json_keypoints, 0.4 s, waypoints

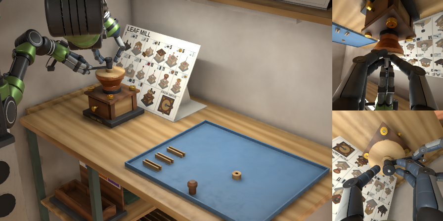R 556 273 231, -2 2 -100, -71 70 3, 34, tips 0 -25 145, 12 28 147, -12 25 147. L 496 327 198, 59 -57 -57, 70 71 0, 4, tips 0 12 145, 12 -8 146, -12 -9 145. Base. Camera -564 -1135 880, 64 64 -44, 70 -72 -3
{"right": {"points": [558.4, 270.5, 350.6, 575.1, 253.7, 229.9, 536.5, 291.6, 231.4], "thumb": [0.0, -25.0, 145.1], "index": [11.5, 27.8, 146.8], "middle": [-11.5, 24.8, 146.6]}, "left": {"points": [425.3, 395.6, 267.0, 504.0, 335.2, 198.4, 487.3, 318.1, 198.5], "thumb": [0.0, 12.4, 144.8], "index": [11.5, -7.8, 146.5], "middle": [-11.5, -9.3, 145.3]}, "base": [0.0, 0.0, 0.000]}

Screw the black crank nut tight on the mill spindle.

{"right": {"points": [563.6, 274.3, 354.7, 580.7, 260.1, 233.9, 539.6, 292.9, 235.6], "thumb": [0.0, -25.1, 144.9], "index": [11.5, 25.3, 146.7], "middle": [-11.5, 24.8, 146.4]}, "left": {"points": [425.9, 395.0, 266.4, 503.1, 333.4, 197.6, 489.1, 319.1, 197.6], "thumb": [0.0, 5.9, 142.5], "index": [11.5, -2.8, 144.2], "middle": [-11.5, -4.2, 144.1]}, "base": [0.0, -0.2, 0.000]}
